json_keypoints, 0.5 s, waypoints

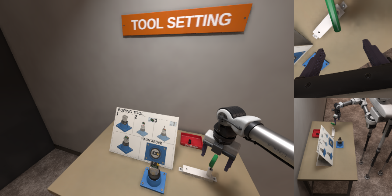R 602 -268 202, 0 0 -100, -70 -71 0, 80. Base. Camera 262 5 640, 91 5 -41, 5 -100 0
{"arm": {"points": [601.6, -267.4, 322.1, 637.5, -232.0, 202.2, 566.9, -303.3, 202.0]}, "base": [0.0, 0.0, 0.000]}

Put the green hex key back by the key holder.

{"arm": {"points": [600.1, -266.2, 321.3, 635.8, -230.6, 201.4, 565.2, -302.0, 201.2]}}
